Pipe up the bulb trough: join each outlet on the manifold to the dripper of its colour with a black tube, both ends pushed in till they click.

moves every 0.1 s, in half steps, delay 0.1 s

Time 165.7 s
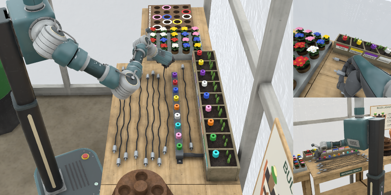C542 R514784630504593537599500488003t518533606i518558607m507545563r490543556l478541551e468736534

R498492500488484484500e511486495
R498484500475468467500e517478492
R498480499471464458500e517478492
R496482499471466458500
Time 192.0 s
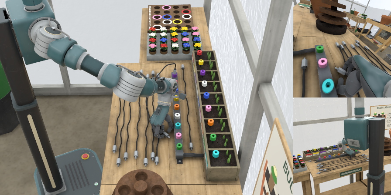C542 R510799518526593474430500429014t517526606i517567607m506543574r490540566l479539559e476707500

Rt500499501
Ri499504503m501501500
hold
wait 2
Rm499500500
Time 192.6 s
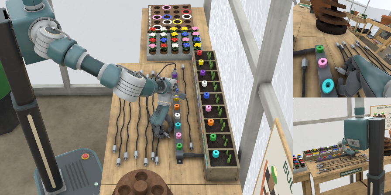C542 R510799518527593474430500428015t517526606i517568608m507544574r490540566l479539559e476707500

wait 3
Rt500500501
hold
hold
R498510499
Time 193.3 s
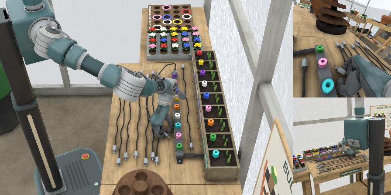C542 R510799518527593474430500428014t517526606i517568608m506544574r490540566l479539559e476707500

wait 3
R498500499
R496486499
R491464504
R482444513i500500499
R478436518t500500499i501497498
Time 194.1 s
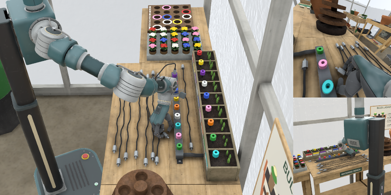C542 R510796518526593474430500428016t517526607i516571610m506544574r490540566l479539559e475706498

R480436519
R487456514e502478493
R493482506i500499499
Ri500499499
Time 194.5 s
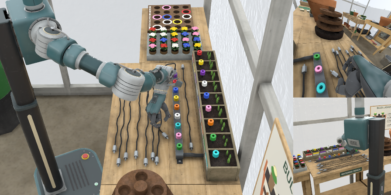C542 R506784522527593474430501428015t517526606i517569608m506544574r490540566l479539559e475700494

hold
hold
hold
hold
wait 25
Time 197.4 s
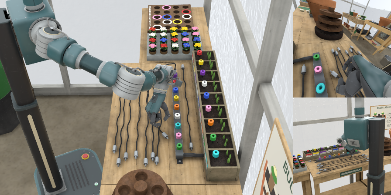C542 R506784522527593474430500429015t517526606i517568608m506544574r490540566l479539559e475700495

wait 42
R494502499500512500500
R492504500500526500500
R490506500500532500500
R492506502500530500500
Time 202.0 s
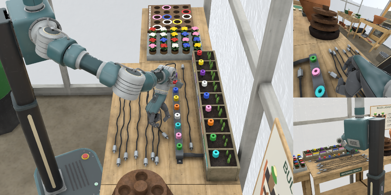C542 R505785521523593471422500437015t517526606i517568608m506544574r490540566l479539559e475701495

R494504501500518500500
hold
R496498501
hold
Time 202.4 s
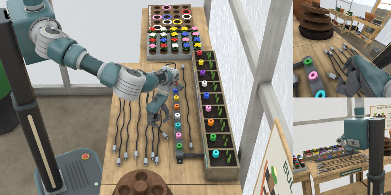C542 R505786521520593469416500446015t517526606i517568608m506544574r490540566l479539559e475702496

hold
hold
R505518488
R511536479
R512546474
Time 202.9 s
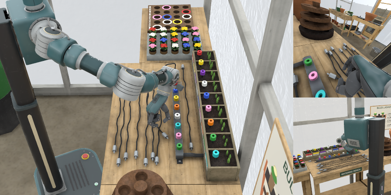C542 R505787520520593469416500446015t517526606i517568608m506544574r490540566l479539559e475703496

R511542479
R507536486
R501532496
R499526502
